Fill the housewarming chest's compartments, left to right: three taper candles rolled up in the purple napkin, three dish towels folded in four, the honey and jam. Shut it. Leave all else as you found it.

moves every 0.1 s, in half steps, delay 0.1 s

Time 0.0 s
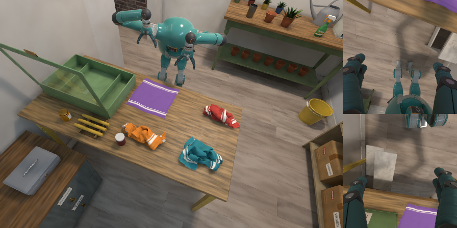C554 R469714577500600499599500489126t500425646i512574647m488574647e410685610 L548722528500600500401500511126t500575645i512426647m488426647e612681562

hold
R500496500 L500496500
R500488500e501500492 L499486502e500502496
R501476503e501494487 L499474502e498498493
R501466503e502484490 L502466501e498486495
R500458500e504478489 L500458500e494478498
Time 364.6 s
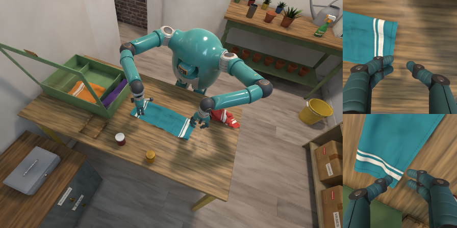C554 R472729420501599510520510402026t500478645i512521647m488521647e449668485 L563722391504600509594499466024t500521646i512480646m488480647e631650406

R545494505496464499500 L520482514497502501500
R545492505496464499500e507490494 L518482513497502501500
R544492504496464499500e507488492 L518482513497500501500e524484511
R544492504496464499500 L520482514497500501500
R544492504496464499500 L520482516497500501500
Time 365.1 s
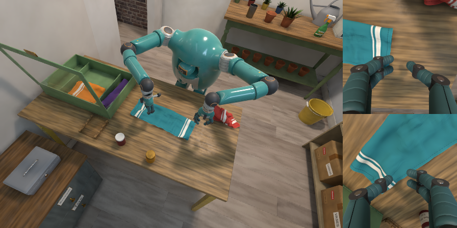C554 R484727421499600507551506414026t500478645i512521647m488521647e451666483 L568717395503600506594499466024t500521646i512480646m488480647e638648409

R544492504497464497500 L518484515497502501500
R546492503497464497500 L518482513496502500500
R546492503496466499500 L520482514
R544492504496466499500 L520484514497500501500
R544492504496464499500 L518484513497500503500
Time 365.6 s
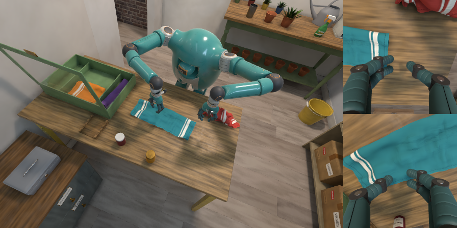C554 R496725422499600504576503436026t500478645i512521647m488521647e454666480 L573712399502600503594499465024t500521646i512480646m488480647e644646413

R544492504496464499500 L518482513
R544492504496464499500 L520482514497502501500
R542494503496466499500e514492491 L518484513
R527496502496480499500 L512490509498500499500
hold
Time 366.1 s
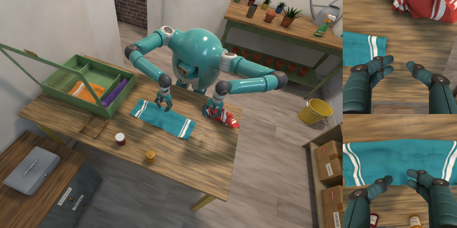C554 R508723423499600500593501463026t500478645i512521647m488521647e458665477 L578708402500600500593500464024t500521646i512480646m488480647e651645417

R499502502501498498500
hold
R500500500
R500502500t500496500i500505500m500504500
R501520498500502500500t500488500i500513500m500513500
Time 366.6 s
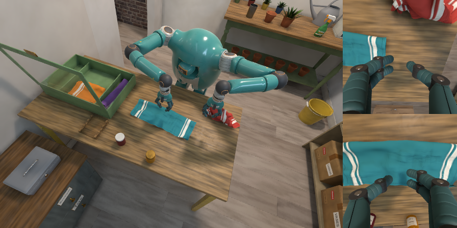C554 R508723423500600500593500465026t500477645i512521647m488521647e458665477 L578708402501600500593499464024t500521646i512480646m488480647e651645418

R499540497500504500500t500487500i500513500m500513500
R500550496500504500500
R500550496500504500500
R501552496500504500500
R500550496500504500500
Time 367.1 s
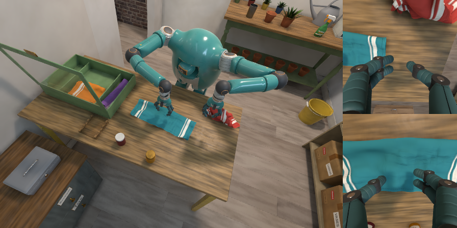C554 R508734422500600500592500462053t500464645i512534647m488534647e458670476 L578708402501600500593499464024t500521646i512480646m488480647e651645418

R499550497500504500500
R501546498500504500500
R501530498
hold
hold
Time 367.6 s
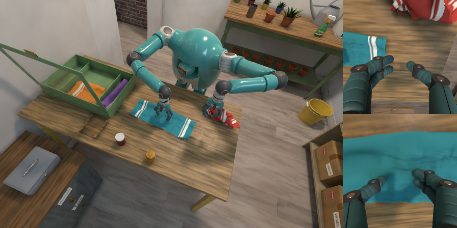C554 R508744421500600500591500459053t500464645i512534647m488535647e459677476 L578708402501600500593499464024t500521646i512480646m488480647e651645418

hold
R500506500
R500514500
R500516500e501502498
R500516500
R500514500
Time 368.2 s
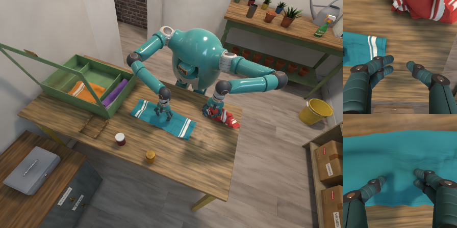C554 R508747421500600500591500459053t500464645i512534647m488535647e460678476 L578708402501600500593499464024t500521646i512480646m488480647e651645418

R500514500
R500510500
Ri500501500
Rm500501500
hold
Rt500504500i500496500m500496500
Rt500505500i500495500m500495500
Ri500495500
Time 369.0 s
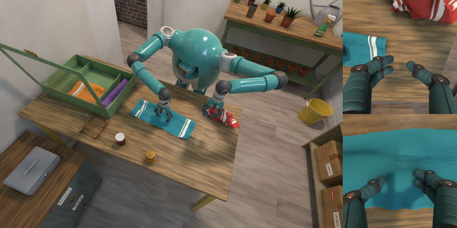C554 R508749421500600500591500459053t500464645i512534647m488534646e460679476 L578708402501600500593499464024t500521646i512480646m488480647e651645418

Rt500505500i500495500m500495500
Rt500505500i500495500m500495500
Ri500495500m500495500
Rt500505500i500495500m500495500
Rt500505500i500495500m500495500
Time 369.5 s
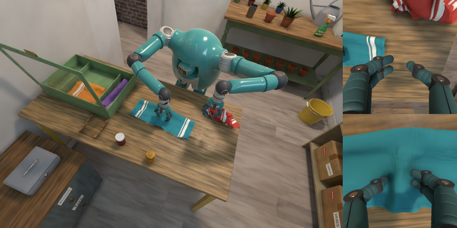C554 R508749421500600500591500459041t500469645i512528647m488528647e460679476 L578708402501600500593499464024t500521646i512480646m488480647e651645418

Rt500505500i500495500m500495500
Rt500505500i500495500m500495500
Rt500505500i500495500m500495500
Rt500505500i500495500m500495500
Rt500505500i500495500m500495500
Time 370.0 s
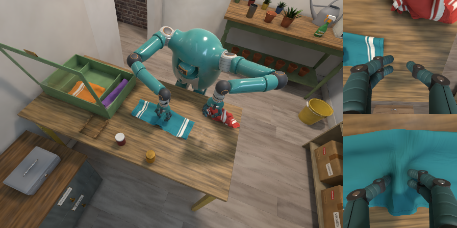C554 R508749421500600500591500459030t500475645i512522647m488521647e460679476 L578708402501600500593499464024t500521646i512480646m488480647e651645418

Rt500505500i500495500m500495500
Rt500505500i500495500m500495500
Rt500505500i500494500m500495500
Rt500505500i500494500m500495500
Rt500505500i500494500m500495500
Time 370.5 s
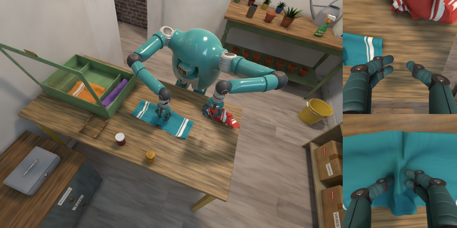C554 R508749421500600500591500459018t500481645i512516647m488515647e460679476 L578708402501600500593499464024t500521646i512480646m488480647e651645418

Rt500505500i500494500m500495500
Rt500505500i500494500m500495500
Rt500505500i500493499m500495500
Rt500506500i500493499m500494500
Rt500506499i500498499m500494499
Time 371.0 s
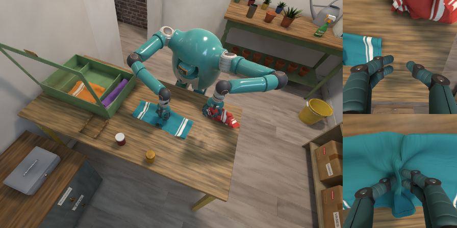C554 R508748421500600500591500459007t500486646i512510648m488509647e460679475 L579708402501600500593499464024t500521646i512480646m488480647e651645418

Rt500501499m500495499
Rt500510495i500491496m500491496
Rt500518492i500485494m500485493
Rt500524488i500481491m500481491
Rt500522489
hold
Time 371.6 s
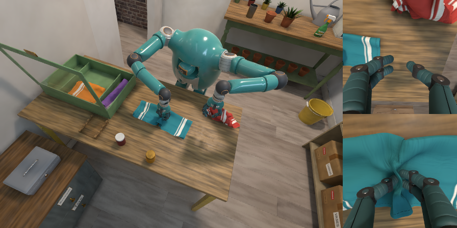C554 R508748421500600500591500459000t500490645i512506646m488506647e460679476 L579708402501600500593499464024t500521646i512480646m488480647e651645418

Rm500483492
hold
R497504501
R497488501
R497468501
R498454499
R500452500
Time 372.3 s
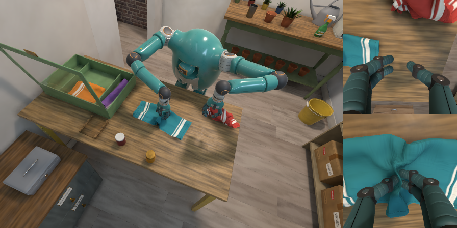C554 R508744421500600500591500459000t500490645i512506646m488506647e459677476 L578708402501600500593499464024t500521646i512480646m488480647e651645418

R500452500
R500454500
R500454500
R500458500e502470501
R500472500
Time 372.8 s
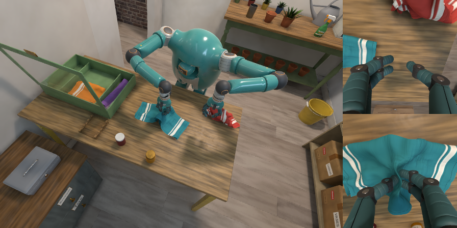C554 R508732421500600500591500459000t500490645i512506646m488506647e459671476 L578708402501600500593499464024t500521646i512480646m488480647e651645418

hold
hold
hold
hold
R500496500
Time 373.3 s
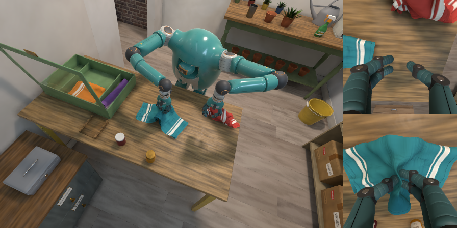C554 R508729421500600500591500459000t500490645i512506646m488506647e459668476 L578708402501600500593499464024t500521646i512480646m488480647e651645418

R497472501
R496446505
R495432507
R495432507
R494434504
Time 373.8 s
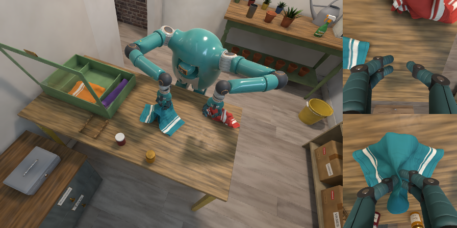C554 R507718422500600500591500459000t500490645i512506646m488506647e458663477 L578708402501600500593499464024t500521646i512480646m488480647e651645418

R493434506
R490434509
R487438512e495462513
R481440516499498502500
R477442521
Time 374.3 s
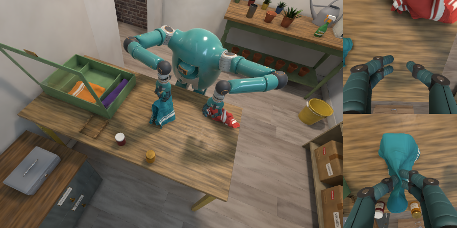C554 R504700425500600500591500459000t500490645i512506646m488505647e457654480 L578708402501600500593499464024t500521646i512480646m488480647e651645418

R473446526499498502500
R468448526497496501500
R466450528
R465450529500498500500e478472534
R467448530500496500500e481460540
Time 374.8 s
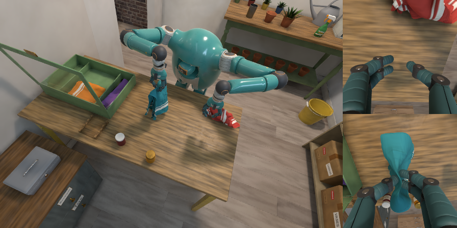C554 R497686432499600498592500461000t500490645i512506646m488505647e452647487 L578708402501600500593499464024t500521646i512480646m488480647e651645418

R467448530499496502500e486456542
R467448530497496501500e484464541
R468456528e486474535
R481468516e493480525
Re499492508
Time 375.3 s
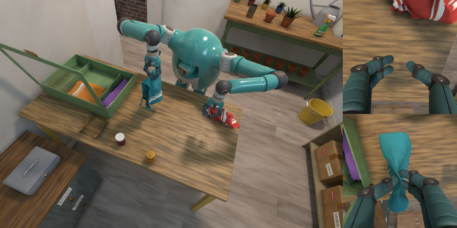C554 R488673440499600497593500464000t500490645i512506646m488505647e447638498 L578708402501600500593499464024t500521646i512480646m488480647e651645418

R500498500
hold
hold
hold
hold
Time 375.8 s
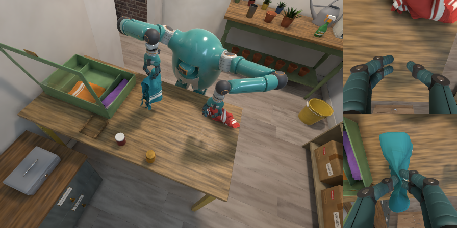C554 R488673440499600497593500464000t500490645i512506646m488505647e447636499 L578708402501600500593499464024t500521646i512480646m488480647e651645418

hold
hold
hold
hold
hold
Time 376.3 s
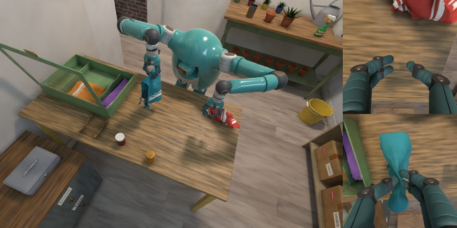C554 R488673440499600497593500464000t500490645i512506646m488505647e447636499 L578708402501600500593499464024t500521646i512480646m488480647e651645418

hold
hold
hold
hold
hold
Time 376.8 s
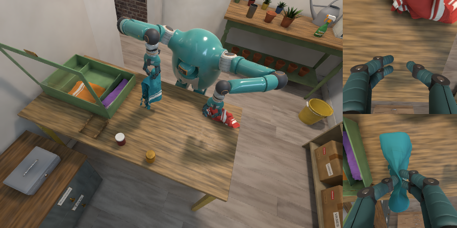C554 R488673440499600497593500464000t500490645i512506646m488505647e447637499 L578708402501600500593499464024t500521646i512480646m488480647e651645418

hold
hold
hold
hold
hold
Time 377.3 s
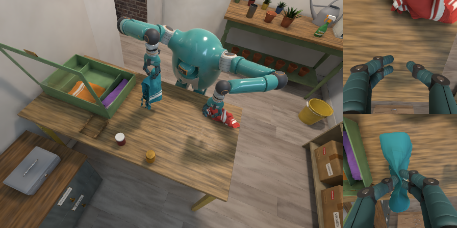C554 R488673440499600497593500464000t500490645i512506646m488505647e447637499 L578708402501600500593499464024t500521646i512480646m488480647e651645418

R468498518
R436494538497500501500
R421494549
R423494550
R425494546e470504568
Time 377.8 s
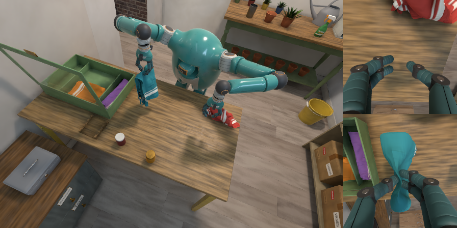C554 R475672448499600496593500464000t500490645i512506646m488505647e441638508 L578708402501600500593499464024t500521646i512480646m488480647e651645418

R425492546
R425492546
R422494547499500502500
R422496547499500502500
R425494546
